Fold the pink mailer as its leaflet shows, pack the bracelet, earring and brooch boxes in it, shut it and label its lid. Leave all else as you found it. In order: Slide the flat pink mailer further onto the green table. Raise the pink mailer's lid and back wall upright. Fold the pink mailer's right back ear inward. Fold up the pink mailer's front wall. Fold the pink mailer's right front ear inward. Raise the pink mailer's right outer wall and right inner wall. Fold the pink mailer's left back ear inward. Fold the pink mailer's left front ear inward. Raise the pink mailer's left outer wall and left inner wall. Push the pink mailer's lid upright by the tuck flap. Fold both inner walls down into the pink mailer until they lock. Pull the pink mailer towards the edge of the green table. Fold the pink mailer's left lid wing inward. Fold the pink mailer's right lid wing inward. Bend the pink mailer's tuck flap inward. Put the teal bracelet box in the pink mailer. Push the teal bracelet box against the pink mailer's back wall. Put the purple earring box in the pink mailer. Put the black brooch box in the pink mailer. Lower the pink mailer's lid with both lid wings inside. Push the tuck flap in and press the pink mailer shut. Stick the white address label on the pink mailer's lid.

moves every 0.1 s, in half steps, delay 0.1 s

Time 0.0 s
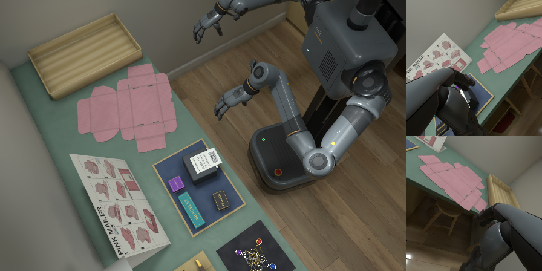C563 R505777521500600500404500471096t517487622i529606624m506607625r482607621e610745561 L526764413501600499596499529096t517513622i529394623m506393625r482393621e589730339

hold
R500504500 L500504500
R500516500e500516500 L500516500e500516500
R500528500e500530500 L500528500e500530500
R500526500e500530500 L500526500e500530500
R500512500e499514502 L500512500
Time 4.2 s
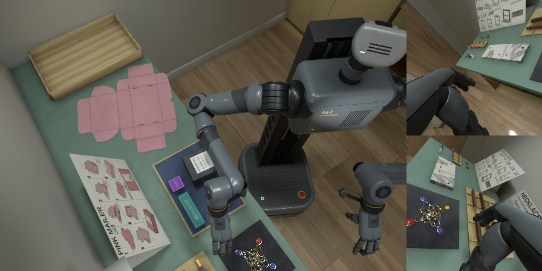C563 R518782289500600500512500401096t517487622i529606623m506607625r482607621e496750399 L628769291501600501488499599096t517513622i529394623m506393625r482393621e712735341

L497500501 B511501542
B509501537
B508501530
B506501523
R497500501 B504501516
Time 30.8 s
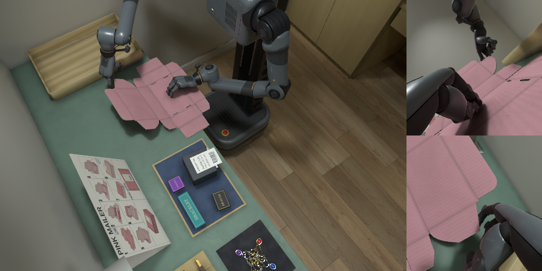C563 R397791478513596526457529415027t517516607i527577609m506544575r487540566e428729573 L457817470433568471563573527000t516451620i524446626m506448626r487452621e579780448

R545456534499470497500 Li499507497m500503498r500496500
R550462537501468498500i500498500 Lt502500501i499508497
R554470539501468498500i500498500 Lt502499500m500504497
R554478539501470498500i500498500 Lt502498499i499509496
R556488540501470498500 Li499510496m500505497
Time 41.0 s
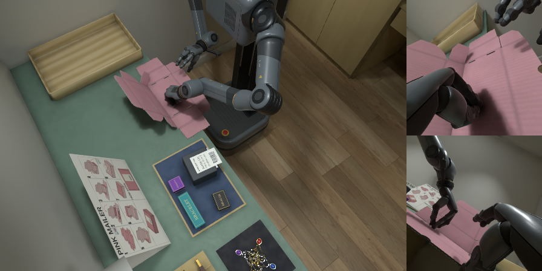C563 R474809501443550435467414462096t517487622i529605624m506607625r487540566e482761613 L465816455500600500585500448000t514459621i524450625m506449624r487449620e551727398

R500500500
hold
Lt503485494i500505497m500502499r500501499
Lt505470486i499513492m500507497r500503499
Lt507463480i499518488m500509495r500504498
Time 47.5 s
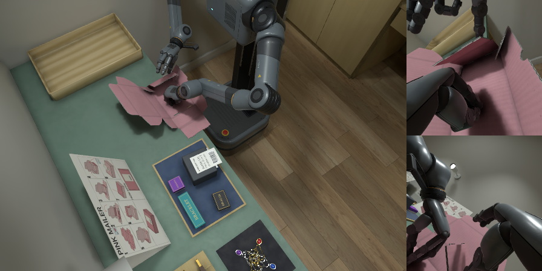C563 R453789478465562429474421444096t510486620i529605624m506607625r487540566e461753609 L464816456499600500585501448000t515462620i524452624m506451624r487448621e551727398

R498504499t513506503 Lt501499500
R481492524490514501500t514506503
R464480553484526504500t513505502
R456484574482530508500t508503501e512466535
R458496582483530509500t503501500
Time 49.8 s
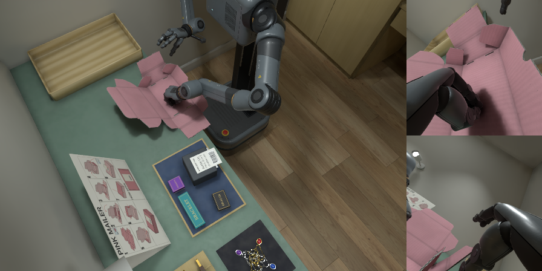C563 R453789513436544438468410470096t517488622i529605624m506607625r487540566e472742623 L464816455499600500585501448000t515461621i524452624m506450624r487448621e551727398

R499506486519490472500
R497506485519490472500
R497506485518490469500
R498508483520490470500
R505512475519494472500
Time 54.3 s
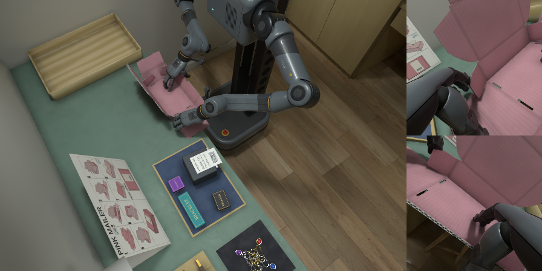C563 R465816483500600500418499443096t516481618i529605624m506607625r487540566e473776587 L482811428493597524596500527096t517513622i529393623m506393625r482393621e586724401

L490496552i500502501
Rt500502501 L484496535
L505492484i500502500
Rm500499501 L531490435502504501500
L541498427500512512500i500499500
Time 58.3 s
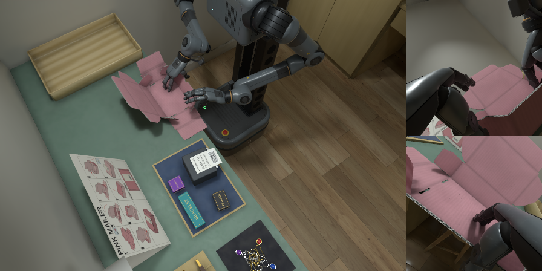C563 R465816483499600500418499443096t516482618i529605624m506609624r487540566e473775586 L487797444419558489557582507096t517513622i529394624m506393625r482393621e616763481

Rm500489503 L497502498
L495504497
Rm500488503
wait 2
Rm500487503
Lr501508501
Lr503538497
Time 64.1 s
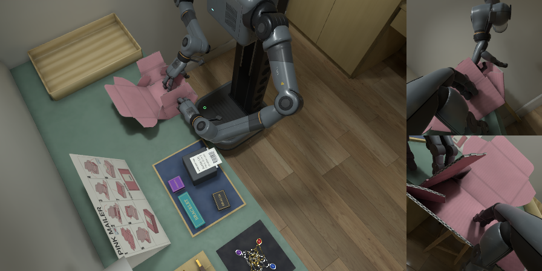C563 R464816482499600500418499443096t516482618i529605624m506607625r487540566e473776586 L477810439472586542549551429052t517489623i527421624m506419624r487460567e576743405

hold
Rt500502500 Li501495500
Li501494500
Rt500506504i500497501m500490502 L495504501t500497500i500501500m500502500
R497524505506500490500t501509505i499492501m500489500 L497500489498500499500t500491500i499508500m500508500
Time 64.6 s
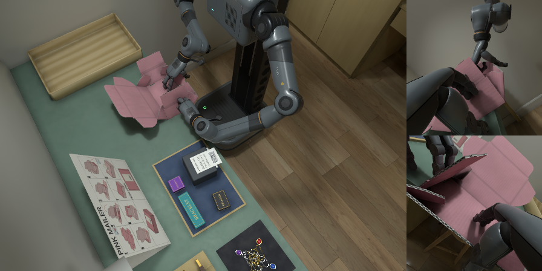C563 R465816482499600500418499443096t516482619i529604624m506607624r487540566e473776586 L477810439472586542549551429052t517488624i527420625m506418625r487460567e576743405

R495522504507500488500i499489500m500487500 L501496475498502499500t500488500i499512500m500512500
R495522504507500488500t500502501i499491499m500486501 L507492469t500493500i500503500m500508500
R495522504507500488500t500499500i499492499m500484502 L511486474t501490498i500504499m500504498r500500499
R497522505510500487500i499489500m500484502 L508484486t502476493i499512497m500510496r500500497
R497522505510500487500i499493501m500485502 L502480497t504465487i498520495m500516494
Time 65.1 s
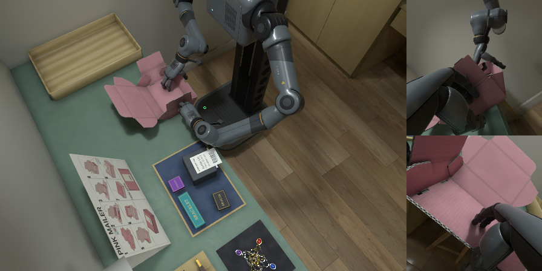C563 R463815481502600501418502442095t517486622i528594624m506601623r487540566e471776585 L479807433472587542548550428020t518469621i525433623m506433623r487460566e578740404

R497524505i499493500 L498480499t504468486i499518494m500516494r500500497
R497526505509502489500t500508503i500496501m500495502 L497482498t498518506i501492503m500492504r500500502
R497526505510502487500r500500499 L499482497m500484507
R497526505r500500498 L499482497m500483506
R495528504509500489500i500498500 L497490498m500490503
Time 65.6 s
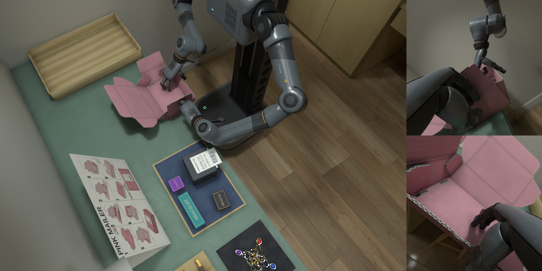C563 R462815481506600503418506442085t517491623i527589625m506598624r487540565e471776583 L480801433472587541548550428024t517472623i525433625m506431625r487460566e579737403

R494528503510500487500 Li500499500
R494528503
R495528501509502489500 L497502498m500499500
R495528501509502489500 Lm500501499
R494528503509500489500 Lm500503499
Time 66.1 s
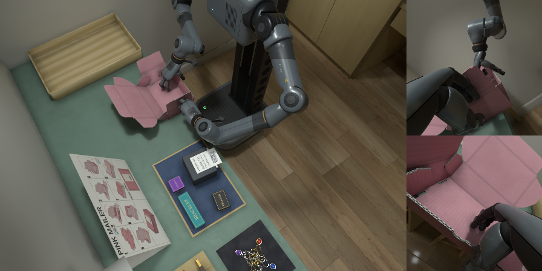C563 R461814480509599505419510443081t516492623i527585625m506594623r487540565e470776581 L479801433472587541548550428029t517475623i525432625m506427626r487460566e579736403

Lm500503499
Rt500508502i500497500m500495501r500501499 Lm500503499
R497530505 Lm500503499
hold
hold
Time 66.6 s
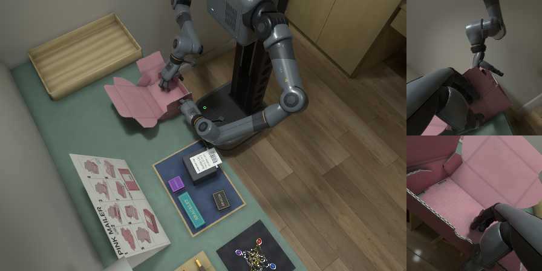C563 R460814479510599506419512442072t516497625i527582625m506590623r487541564e469776581 L479801433472587542548550428027t517475623i525432625m506432624r487460566e579736403

Lm500501500
hold
R500528507509502489500
R497524505515502479500
R495522504519500472500 Lm500499501
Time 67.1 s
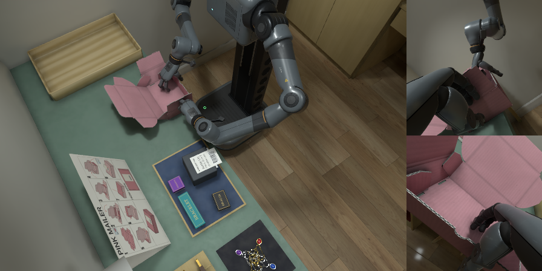C563 R460814479515599508420517443071t516498625i527581624m506590623r487541564e469776579 L479801433472587541548550428026t517475623i525432625m506433624r487460566e579736403

R499524506516500477500t501504500i500498500m500497502
Rt501505500m500497502 L496500502
Rt500506500i500498500m500496502 L493496512
Rt500506500i500497500m500496502r500500499 L488490521m500499500
Rt500507500i500496500m500494502 L485490526
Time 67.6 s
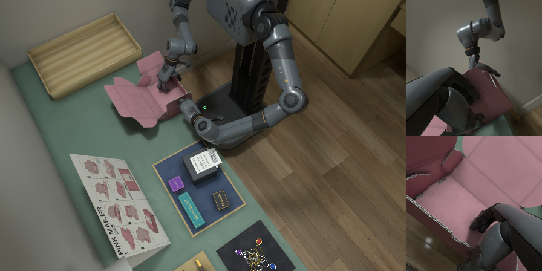C563 R459814479521597513421524444064t517503625i527580624m506588622r487541563e467777576 L478800435472587542548550428026t517475623i525432625m506433625r487460566e579736402

Rt500507500i500495500 L486492527
Rt500508500i500494500m500492502r500500499 L485498526m500498500
Rt500509500i499493500m500493501 L482506527m500497500
Rt500510499i499492499m500494500r500500499 L484514523m500496500
Rt500511499i499492499m500494500r500500498 L487520518i500495501m500496501
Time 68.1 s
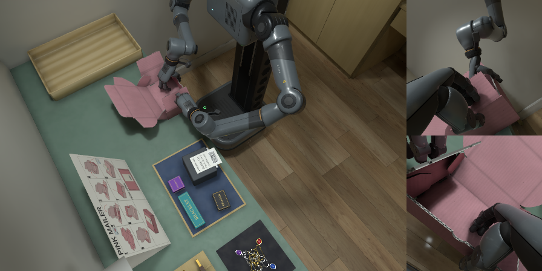C563 R459814479522597513421525444046t517512625i526572624m506578623r487541562e468777576 L475799441472587542548550428024t517475623i525437623m506433624r487460566e577738403

Rt500513498i499491499m500492500r500500497 L491526511i501493502
Rt500508498i499493500m500493501 L496528507i501492502
Rt500504499r500501497 L497522505i501491502
Rt500499500i500499501m500500502 Li501491502m500501500
Rt500498500i500502501m500502502r500501499 Li501491503m500502500
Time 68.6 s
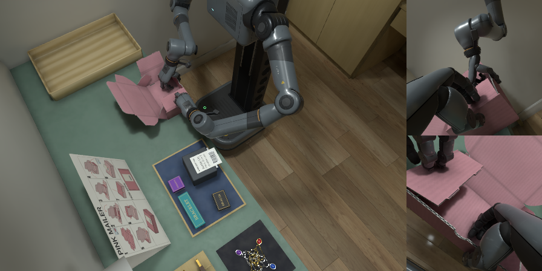C563 R460815479523596514422527444030t517518623i525562623m506568622r487542558e468777576 L474801442472586543548551428026t517475623i525436623m506430625r487460566e576740403

Rt500498500r500500501 Li501490503m500503500
R499510506t500497501i500504502m500504503r500500502 L497518505498498496500i501489503
R502488504501500498500t500491501i501513503m500513504r500499504 Li501490502m500503499
R504462500499500502500t500479501i503532503m500528504r500499505 L500518500i500499500m500503500
R506426501496500502500t500474498i503536500m500534500r500500506e487494490 Li500505499m500502501
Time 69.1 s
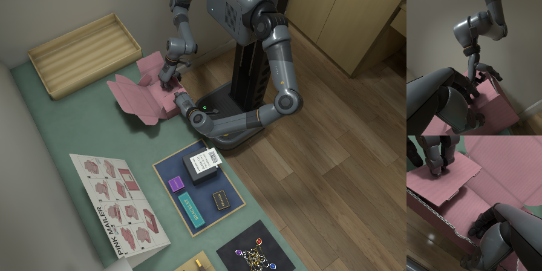C563 R461811480523596514422527444057t517506625i526577627m506582626r487541562e468777576 L474802443472586543548551429030t517475623i526425626m506432623r487460566e576740403

R503408499494498503500r500499505e481492489 Li499506499m500502502
R482428487485492510500i501514496m500512498 Li500505499
R461454472475488518500 Li500505499
R450468466472486520500
R449474465472484520500t500499500 Li500504499m500503502
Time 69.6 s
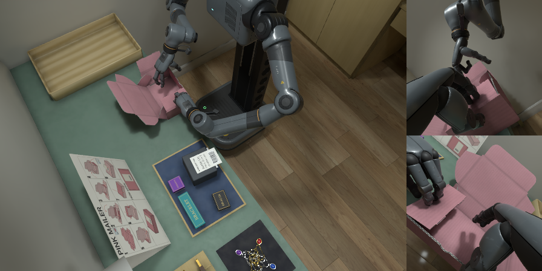C563 R454793474511599499425507435096t517488622i529602625m506607624r487540567e462774577 L474801443472586542548551429027t517475623i526430625m506432624r487460566e576740403

R450476463470484519500 Lm500502502
R449476465470486519500 Li500503499
R448476467470486519500
R450476466470486519500
R449476465470486519500e493488517 Li500499500
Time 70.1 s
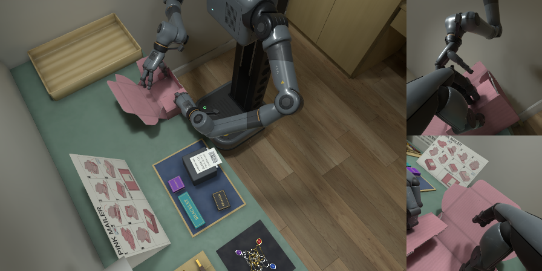C563 R440786464494596472437474427096t517487622i529602625m506607624r487540567e460770583 L474801443471586542548551429026t517475623i525434624m506432625r487460566e576740403

R449478465470486519500e495490513 Li500498501
R449478465470486519500e500496507
R449478465470486519500e504502500 Lm500503501
R449478465470486519500e504508493
R449478465470486519500
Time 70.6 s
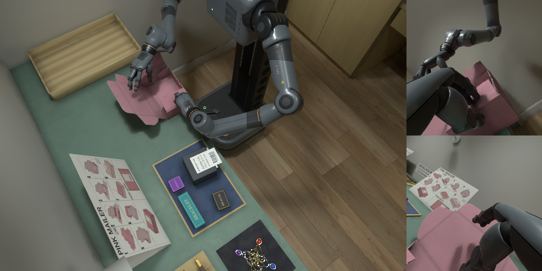C563 R426779453483582445455444431096t517487622i529602625m506607624r487540567e459769584 L474801443471586542548551429027t517475623i525432625m506432625r487460566e576740403

R447478464470486519500
R449478465473486519500
R454478468480490514500
R460480474493494508500
R474484485512500495500
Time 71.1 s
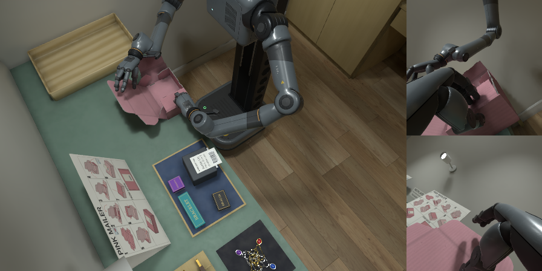C563 R413772444479567429471426439096t517487622i529602625m506607624r487540567e457770576 L474801443471586542548551429027t517475623i525432625m506432625r487460566e576740403

R489490496525508485500
R495492501532510482500
R495492501533510483500
R491492499533510483500
R490492497533510483500
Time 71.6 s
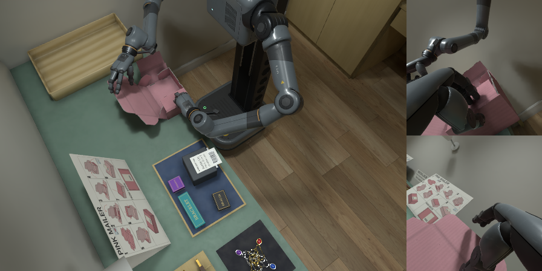C563 R411769445486586451456451425096t517487622i529602625m506607624r487540567e439752575 L474801443471586542548551429027t517475623i525432625m506432625r487460566e576740403

R491490495533510483500
R492490493533510483500e461440456
R491490492533510483500
R489492491533510483500
R488492488533508480500
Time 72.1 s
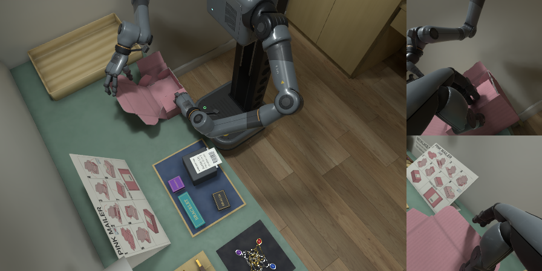C563 R410767444498598482443484420096t517487622i529602625m506607624r487540567e429738562 L474801443471586542548551429027t517475623i525432625m506432625r487460566e576740403

R487492487532508482500
R488492486533510483500
R486492485533510483500
R484492484531510483500
R488500486531510483500
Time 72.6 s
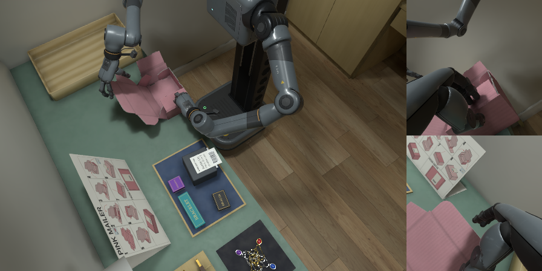C563 R407765442516598512436519426096t517487622i529602625m506607624r487540567e427727543 L474801443471586542548551429027t517475623i525432625m506432625r487460566e576740403

R496516491524508486500
R507530500517504491500
R524524514509502496500 Lm500503500
R539506525
R551484535
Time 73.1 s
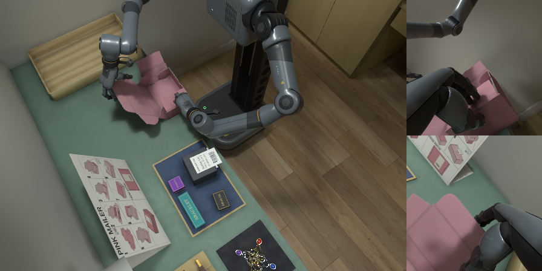C563 R413768444524594525435534432096t517487622i529602625m506607624r487540567e428727539 L474802443472586542548551429027t517475623i525432625m506431625r487460566e576740403

R559468537i501505498e489496542
R564462538i501506498e490492536
R565466539i501506498e493496531
R564472540i501505498e495500532
R561478538i500503499e496500526
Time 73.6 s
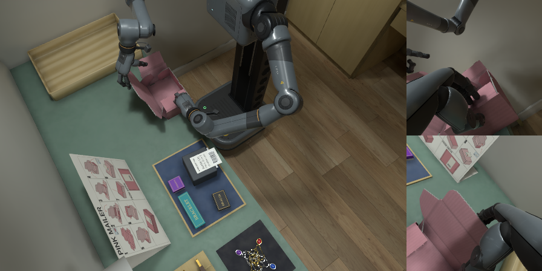C563 R430759455523594524435533432096t517487622i529608623m506607624r487540567e426727549 L474802443472586542548551429027t517475623i525432625m506432625r487460566e576740403

R552488530
R540496523i500501499
R533500519
R533500519i500499500 Lm500503500
R533498519i500499501
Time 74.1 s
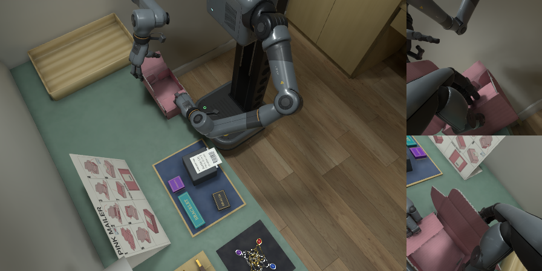C563 R442757462523594524435534432096t517487622i529609622m506607624r487540567e426728554 L474802443472586542548551429026t517475623i525432625m506432625r487460566e576740403

R533498519i500498501 L500512500
R534498520 L498518499498500499500
R530498520i500498501 L498524499
R514500511i500498501
Lm500503501
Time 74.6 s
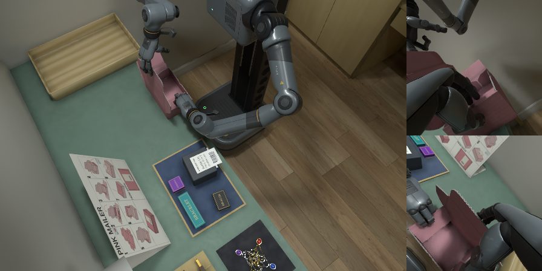C563 R450756467523594525435534432096t517487622i529607623m506607624r487540567e426729556 L474804443471586542548551428027t517475623i525432625m506432625r487460566e575742404

R499502497 L501512498
R501500498 Lm500503500
Ri500498500
R492502502497498501500t500503501i500499500m500496500
R461506512491494504500t500509502i500501500m500491500
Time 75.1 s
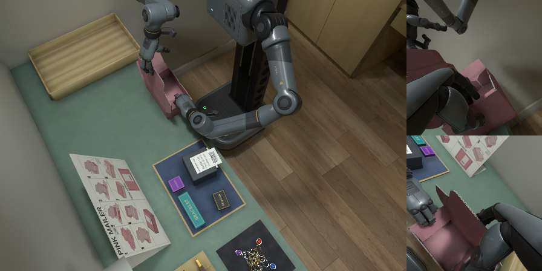C563 R449757467523594524435533431096t517487622i529605623m506606624r487540567e426729556 L473804443472586542548551428027t517475623i525432625m506431625r487460566e575742404

R432510525483490506500t500512502i500501500m500488500 Lm500504499
R424520539476486509500t500510501m500488500 Li500501499
R427530545472482512500t500511500m500488500
R430534544472480512500t500509499m500488500
R431534543472482512500t500510499m500488500e540492609 Lm500504499
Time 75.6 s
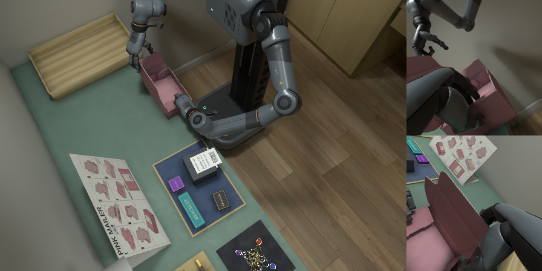C563 R430763477512599505445511418075t517505624i529606623m506586624r487540567e431731584 L473804443472586542548551428027t517475623i525432624m506432625r487460566e575742404

R428536543472482512500t500511500m500488500e544480603
R433538547471482511500t500514500m500488500e548478591
R450542557470484512500t500512500m500489500e557474589 Lm500504498
R474548568470484515500t500509500m500495500e565468587 Li500501500
R495554576470484515500t500497500i500499501m500500499 L502508497i500501501
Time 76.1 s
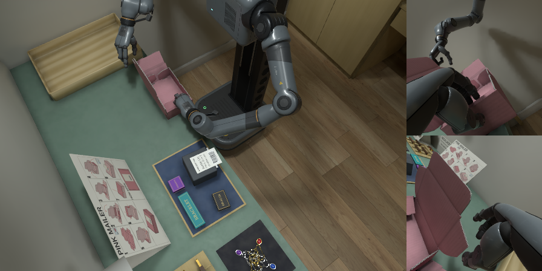C563 R414774491501598479460482410049t517522624i529606623m506569624r487540567e446724610 L473805443472586542548550428026t517475623i525432624m506432624r487460566e575742404

R508560581470486515500t500507498i499492502m500495498r500500499
R512562586471486513500t500499500i500498501m500498500r500500501 Li500500501m500503500
R514564583471484513500t500501500i500496500m500499501r500500501
R525564568470484512500t500500501i499494499
R539566548469486510500i499492499
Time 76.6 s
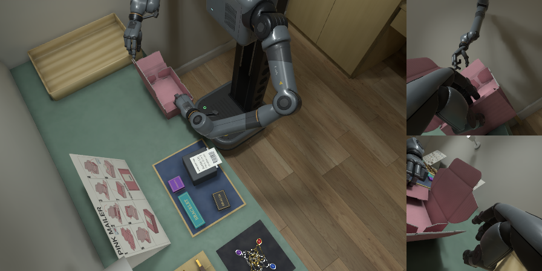C563 R418790512493588453478452415043t517523623i528596626m506568624r487540567e462717624 L473805443472586542548550428026t517475623i525432625m506433624r487460566e575742404

R552570530469486510500t500502500 Li500500499m500502500
R563572516470484508500t500502500i499494499r500500499
R567570509468484507500i499489500
R562560504471484506500i499488500
R552528487484482504500i499489500 Lm500502500
